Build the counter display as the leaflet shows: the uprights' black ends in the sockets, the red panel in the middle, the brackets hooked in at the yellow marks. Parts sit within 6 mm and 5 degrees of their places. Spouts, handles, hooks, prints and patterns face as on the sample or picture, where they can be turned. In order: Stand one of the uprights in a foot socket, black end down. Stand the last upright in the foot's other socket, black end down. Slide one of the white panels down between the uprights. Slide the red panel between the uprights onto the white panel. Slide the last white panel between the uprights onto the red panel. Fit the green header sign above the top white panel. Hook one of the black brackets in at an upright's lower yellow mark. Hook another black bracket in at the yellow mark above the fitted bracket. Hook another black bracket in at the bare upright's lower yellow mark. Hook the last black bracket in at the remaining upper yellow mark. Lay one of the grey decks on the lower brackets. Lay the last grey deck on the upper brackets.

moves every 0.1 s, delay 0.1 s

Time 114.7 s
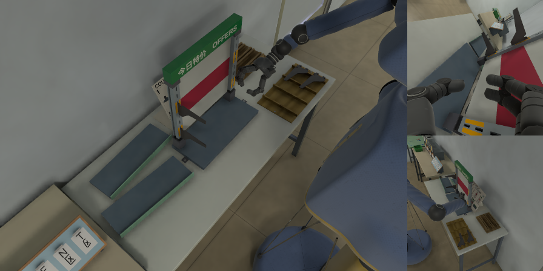C555 R546799532432553449432429518038t500469659i515530660m485530660e701697566

R536518535503509483500e514490496
R537518535503510483500
R537516535504510483500
R537517533504510483500
R536516534504511483500
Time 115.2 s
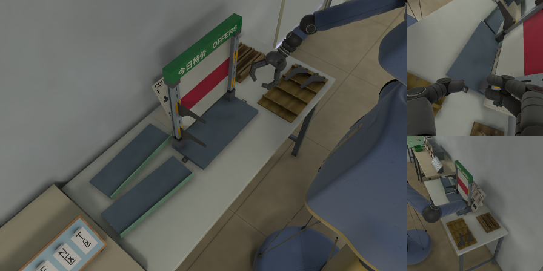C555 R566810551442573463418450529038t500469659i515530660m485530660e711693563

R537517534504511483500e501494501
R537516534505511483500e499494501
R537515534505511484500e499496501
R538515534506511484500e498498501
R539515534506511484500e495496502
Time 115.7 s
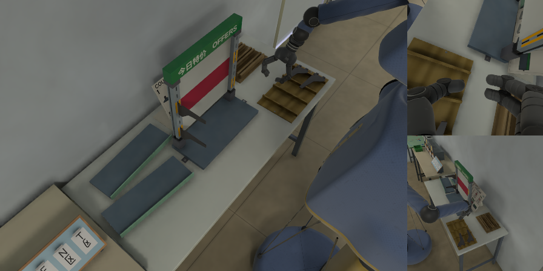C555 R586819570460589478415472544038t500469659i515530660m485530660e714690562

R538514534506512485500
R538513534506512485500
R539514534507511485500
R539513533507511485500e489498504
R540513533507511486500
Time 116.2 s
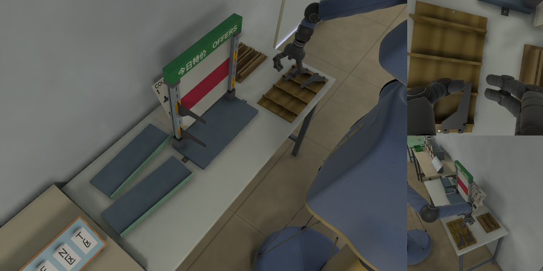C555 R607827589481598493420489559038t500469659i515530660m485530660e713690562

R536510532506510487500
R523506520504506491500
R508501507
hold
R499498498501500500500
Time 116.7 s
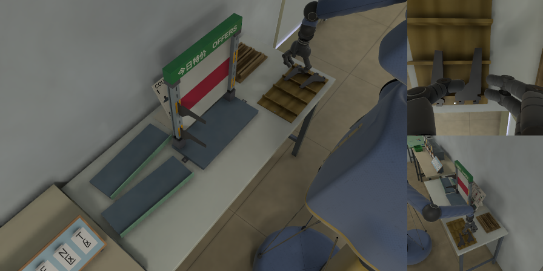C555 R623832601498600501428497569038t500469659i515530660m485530660e710690563

R499499499
R499507499501500500500
R499516499e493513502
R499520499
R500518499
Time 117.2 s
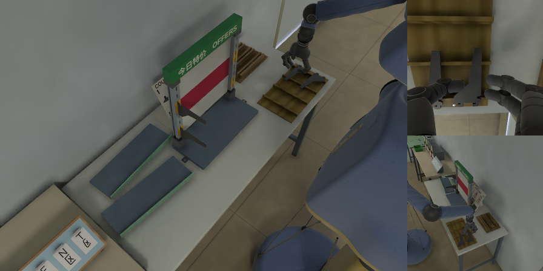C555 R622836601498600503428497569038t500469659i515530660m485530660e709692563

R499513499
R500508498t500504500i500496500m500496500
R500504498t500505500i500495500m500495500
R500501499
Rt500503500i500495500m500495500
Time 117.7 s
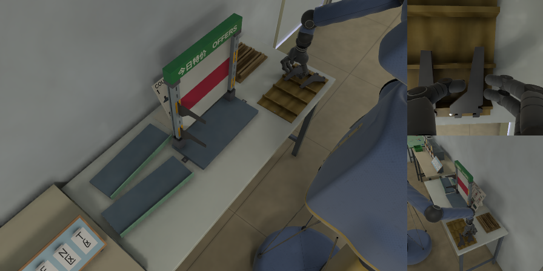C555 R622843601498600502428497569033t500471659i515527660m485527660e707695564

Rt500502500i500495500m500495500
Rt500503500i500495500m500499500
Rt500503500i500495500m500501500
Rt500499500i500495500m500502500
Rt500500499i500499500m500499500
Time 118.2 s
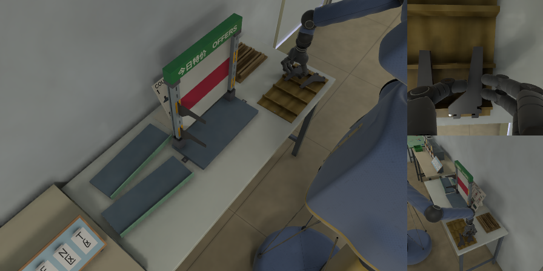C555 R622843602498600503428497569024t500475659i515521660m485523660e707695564

Rt500504497i500497498m500496498
R500496498t500508496i500496497m500493497
R500491498i500495497
R499481499500499501500t500509497m500493498
R498472499500498503500i500494498
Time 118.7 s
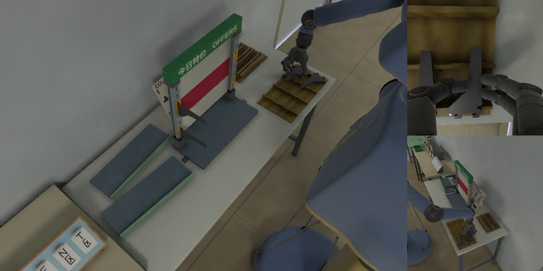C555 R622842601498600503428497569024t500475659i515520660m485523660e707695564

R495471498499495507500t500509496
R492475497497492512500m500492497
R489479497497490515500
R488482494497489516500
R487484491497489517500
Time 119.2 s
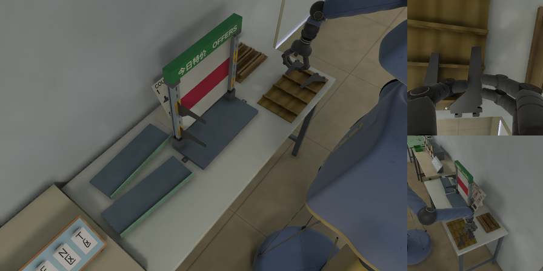C555 R618830601482598499422487562023t500475659i515520660m485523661e719692559

R485485489497489517500
R485487487498489517500
R485488485498489516500
R484490484498489516500
R483490482498489517500
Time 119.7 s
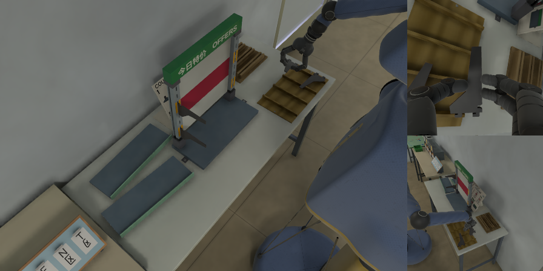C555 R610824595457589489418466546023t500475659i515520660m485523661e730693554

R482492480499489517500
R482493478499489517500
R480494477499489517500
R480494476499489517500e495503503
R479495474499489517500
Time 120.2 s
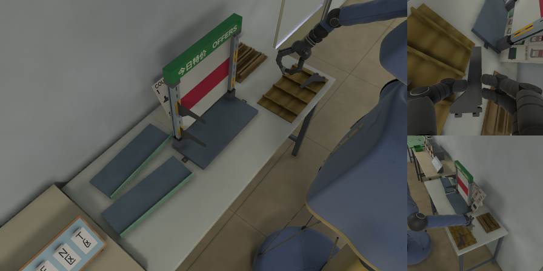C555 R600820585436573476423444532023t500475659i515520660m485523661e733695552

R478495473499489517500
R478496471499490517500
R477496471500490518500
R476496470500490518500
R474495469500490518500
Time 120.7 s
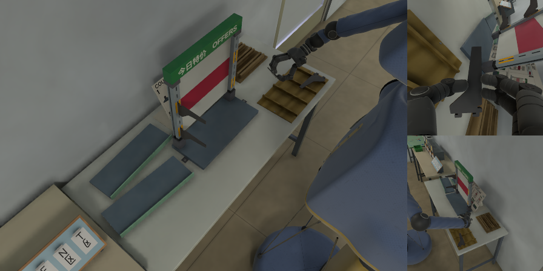C555 R588817572424552462439423519023t500475659i515520660m485523661e728698554

R474495469500491518500e476517510
R473495468500491517500e471519511
R472494468500491517500
R470493467499491518500
R469492467499492518500
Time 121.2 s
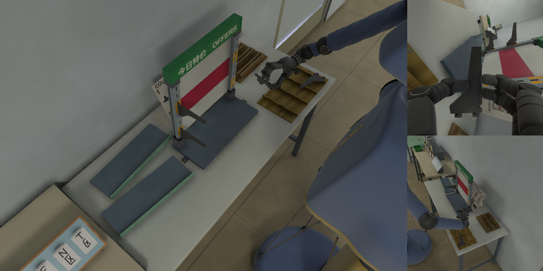C555 R574815556419528448462408510023t500475659i515520660m485523661e716706559

R468491466500492518500
R467488466500492517500e465528506
R468487469500492516500
R472489480499494512500
R479493491499496507500
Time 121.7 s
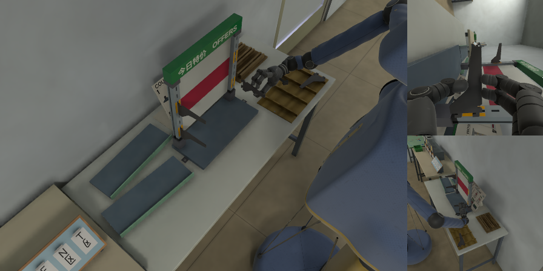C555 R557810539424503436491401506023t500475659i515520660m485523661e700720563

R489495498
R497497498500500501500
hold
hold
hold
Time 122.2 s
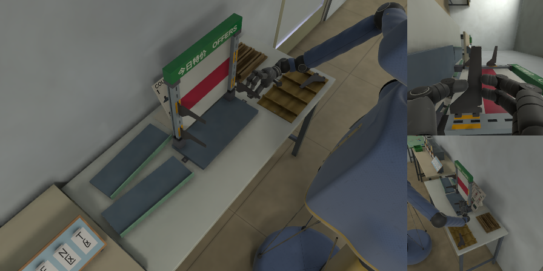C555 R551808537426498433497400507023t500475659i515520660m485523661e695724563

hold
hold
R500498499
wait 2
R496498503500501499500
R492498507499502497500
R492498506
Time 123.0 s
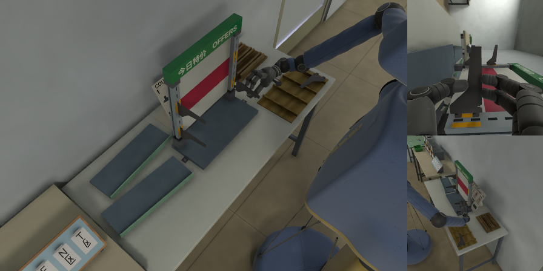C555 R550808539425498434496400507023t500475659i515520660m485523661e694724563

R495498503
R497498500500501500500
R498498499
R498498498
R498498498501500499500
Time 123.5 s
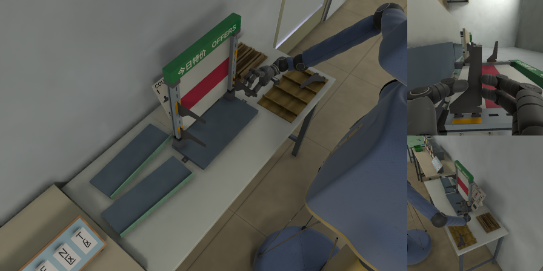C555 R548808540424499435494401509023t500475659i515520660m485522661e694725563

R499498499501499500500
R500498501500497501500
R501499502500495500500
R502498503500494500500
R503498505500493500500
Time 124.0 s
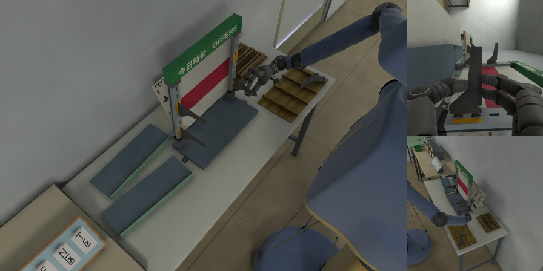C555 R548808541427499431494401508023t500475659i515520661m485522661e692725564

R503499504500493500500
R501498502
hold
hold
hold
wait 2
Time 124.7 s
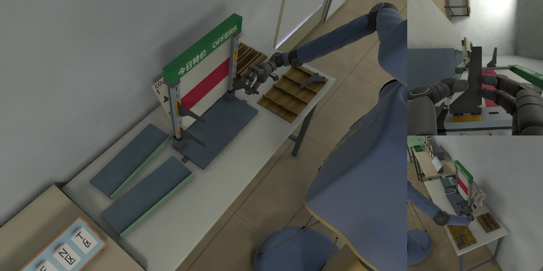C555 R549808543432499426493401508023t500475659i515520660m485522661e688725564

hold
R498498501501498500500
R497499503
R496501502
R499503500t500506497i500495498m500494497
R500504499500500500500t500502499i500498499m500498499
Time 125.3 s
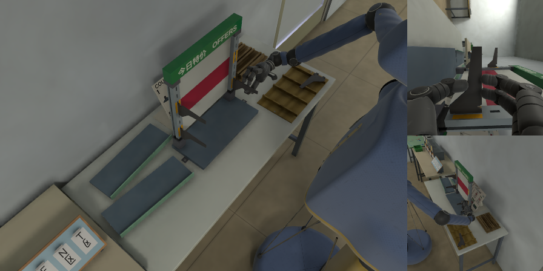C555 R548809544434499425493401507023t500475659i515520660m485522661e686725564

R501504498t500499500i500501500m500501500
R500503498t500498500i500503500m500503500
Rt500496500i500504500m500504500
R500499498t500495500i500505500m500505500
Rt500493500i500510500m500508500
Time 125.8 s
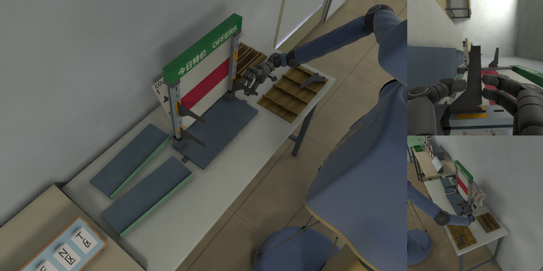C555 R548811544434499425493401507029t500472660i515523660m485525661e685727564

Rm500506500
Rt500497499
R500499499
R504499503t500500499
R509498509500500499500t500501500i500498500m500498500
